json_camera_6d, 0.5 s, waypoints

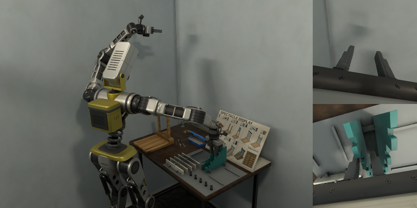R 372 331 1801, 5 94 33, 56 25 -79, 24. L 11 -519 1969, 83 -6 56, 55 25 -80, 48. Base. Camera 1018, -6 -94 -33
{"right": {"position": [0.372, 0.331, 1.801], "rotation": [0.827, -0.226, 0.514, 0.559, 0.247, -0.791], "gripper": 0.024}, "left": {"position": [0.011, -0.519, 1.969], "rotation": [0.087, -0.967, -0.240, 0.553, 0.248, -0.795], "gripper": 0.048}, "base": [0.000, 0.000, 0.000]}

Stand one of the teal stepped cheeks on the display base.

{"right": {"position": [0.372, 0.331, 1.801], "rotation": [0.827, -0.226, 0.514, 0.559, 0.247, -0.791], "gripper": 0.000}, "left": {"position": [0.011, -0.519, 1.969], "rotation": [0.087, -0.967, -0.241, 0.553, 0.248, -0.795], "gripper": 0.048}, "base": [0.000, 0.000, 0.000]}
